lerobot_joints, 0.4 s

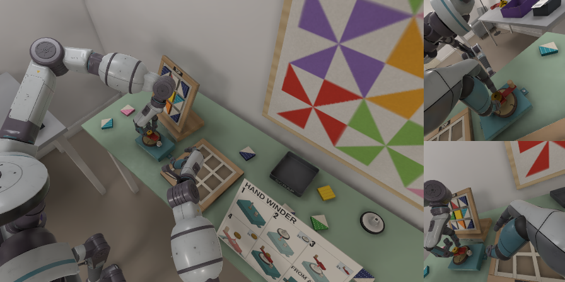R joints 108 59 -68 130 62 -42 95, 657 -10 178, -5 82 -57, 100 6 0, 27, tips 22 25 153, 22 91 155, 9 55 93. L joints -25 138 55 100 137 -98 -132, 631 236 104, 1 1 -100, 100 3 1, 11, tips 20 -37 153, 24 -80 154, 9 -55 84. Torso joints 292. Base. Camera 423 -568 1099, 33 48 -81, 80 -60 -2
{"right_j1.pos": 107.8, "right_j2.pos": 58.6, "right_j3.pos": -68.0, "right_j4.pos": 129.9, "right_j5.pos": 62.3, "right_j6.pos": -42.3, "right_j7.pos": 95.1, "right_grip.pos": 23, "right_thumb_x.pos": 21.7, "right_thumb_y.pos": 25.1, "right_thumb_z.pos": 153.2, "right_index_x.pos": 22.1, "right_index_y.pos": 91.0, "right_index_z.pos": 154.5, "right_middle_x.pos": 8.8, "right_middle_y.pos": 54.7, "right_middle_z.pos": 93.0, "left_j1.pos": -25.0, "left_j2.pos": 138.1, "left_j3.pos": 54.8, "left_j4.pos": 99.5, "left_j5.pos": 136.5, "left_j6.pos": -97.9, "left_j7.pos": -132.3, "left_grip.pos": 9, "left_thumb_x.pos": 19.9, "left_thumb_y.pos": -36.6, "left_thumb_z.pos": 152.7, "left_index_x.pos": 23.9, "left_index_y.pos": -80.3, "left_index_z.pos": 154.3, "left_middle_x.pos": 8.8, "left_middle_y.pos": -55.0, "left_middle_z.pos": 84.0, "t1.pos": 291.7, "forward.pos": 0.0, "left.pos": 0.0, "turn_left.pos": 0.0}

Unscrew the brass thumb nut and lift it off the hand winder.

{"right_j1.pos": 107.8, "right_j2.pos": 58.6, "right_j3.pos": -68.0, "right_j4.pos": 130.0, "right_j5.pos": 62.2, "right_j6.pos": -42.3, "right_j7.pos": 95.1, "right_grip.pos": 23, "right_thumb_x.pos": 21.6, "right_thumb_y.pos": 25.0, "right_thumb_z.pos": 153.2, "right_index_x.pos": 21.9, "right_index_y.pos": 91.9, "right_index_z.pos": 154.9, "right_middle_x.pos": 8.7, "right_middle_y.pos": 54.7, "right_middle_z.pos": 92.4, "left_j1.pos": -20.4, "left_j2.pos": 127.5, "left_j3.pos": 50.0, "left_j4.pos": 103.2, "left_j5.pos": 145.6, "left_j6.pos": -74.3, "left_j7.pos": -95.5, "left_grip.pos": 0, "left_thumb_x.pos": 23.3, "left_thumb_y.pos": -52.2, "left_thumb_z.pos": 147.8, "left_index_x.pos": 26.0, "left_index_y.pos": -64.3, "left_index_z.pos": 149.6, "left_middle_x.pos": 8.9, "left_middle_y.pos": -56.0, "left_middle_z.pos": 79.0, "t1.pos": 291.6, "forward.pos": -0.1, "left.pos": -0.1, "turn_left.pos": 0.0}
